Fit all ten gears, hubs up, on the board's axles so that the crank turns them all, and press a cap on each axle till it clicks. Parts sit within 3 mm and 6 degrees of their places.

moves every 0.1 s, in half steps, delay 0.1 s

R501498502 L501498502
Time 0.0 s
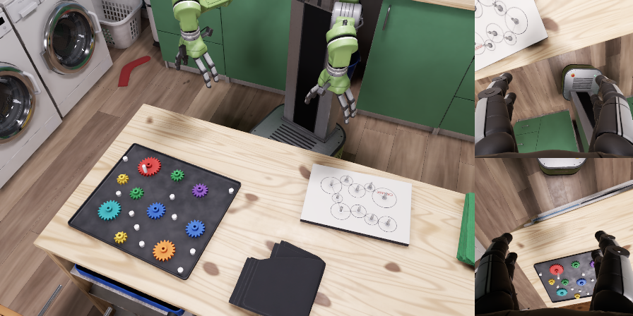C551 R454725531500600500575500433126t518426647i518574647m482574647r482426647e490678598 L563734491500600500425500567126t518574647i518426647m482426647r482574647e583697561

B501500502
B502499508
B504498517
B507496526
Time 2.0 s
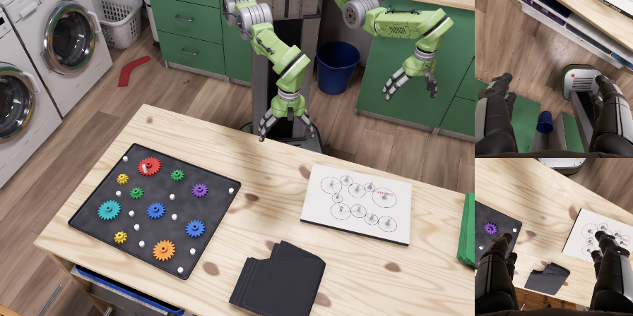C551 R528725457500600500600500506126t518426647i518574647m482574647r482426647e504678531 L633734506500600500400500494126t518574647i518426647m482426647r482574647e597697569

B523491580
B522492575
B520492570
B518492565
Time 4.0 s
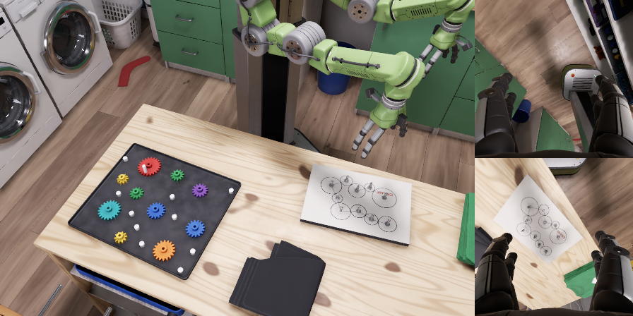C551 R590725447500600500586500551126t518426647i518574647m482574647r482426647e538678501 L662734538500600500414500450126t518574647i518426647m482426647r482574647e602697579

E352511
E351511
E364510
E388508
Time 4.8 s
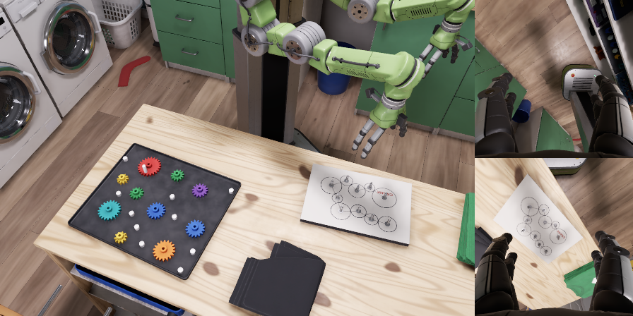C551 R590725447500600500586500551126t518426647i518574647m482574647r482426647e538678501 L662734538500600500414500450126t518574647i518426647m482426647r482574647e602697579

hold
hold
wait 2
R493500509498500498500
R487502518495502497500
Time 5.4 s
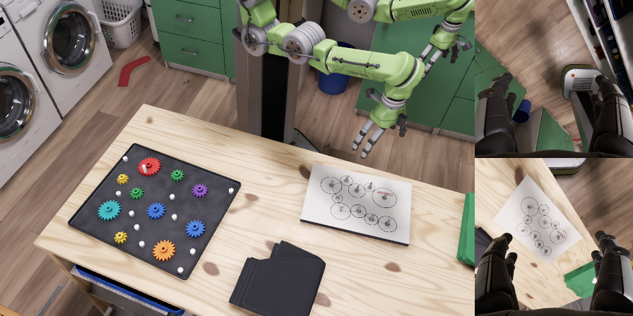C551 R590725447500600500586500551126t518426647i518574647m482574647r482426647e538678501 L662734538500600500414500450126t518574647i518426647m482426647r482574647e602697579

R475508533493504495500e471544535 Le502498500
R465510546489506494500e459562549
R454514564485508492500e444580568 Le502502498
R446516576482510491500e436584577 Le502498498
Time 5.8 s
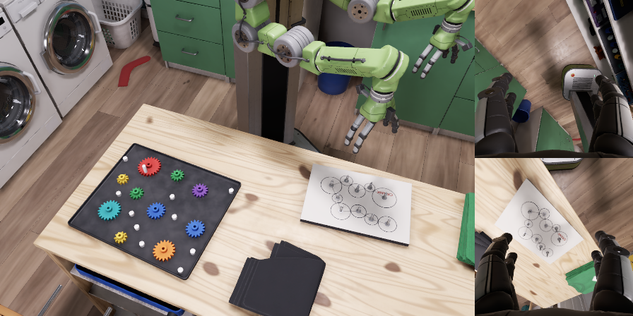C551 R585727454504600493588500548126t518426647i518574647m482574647r482426647e532686509 L662734538500600500414500450126t518574647i518426647m482426647r482574647e602697579

R446518578482510491500e434580578 Le502496500
R451518571485508492500e436562569
R458514555487506496500e446542555 Le502502500
R467512544489506498500
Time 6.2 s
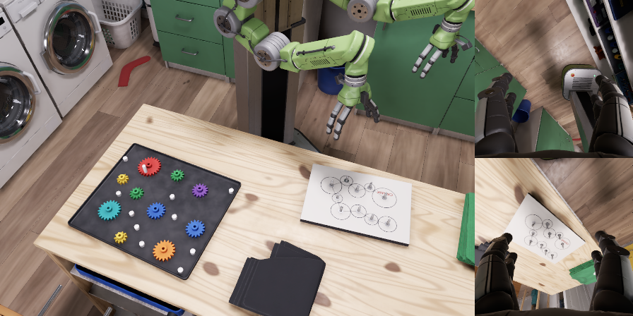C551 R575730468510597479591499542126t518426647i518574647m482574647r482426647e518702525 L662734538500600500414500450126t518574647i518426647m482426647r482574647e602697579

R479508530494504499500
R487506520498502498500
R493502509
R497500505500500500500
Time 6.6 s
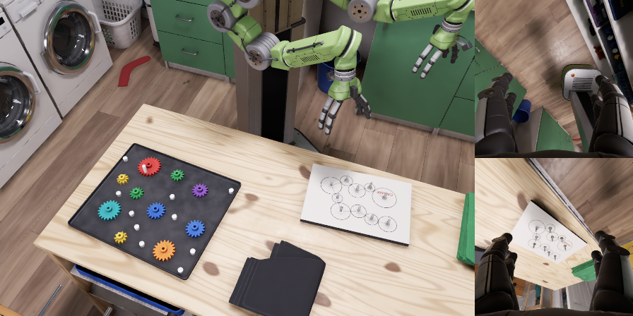C551 R571732473511596475592500540126t518426647i518574647m482574647r482426647e511706532 L662734538500600500414500450126t518574647i518426647m482426647r482574647e602697578

hold
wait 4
R496498503
hold
hold
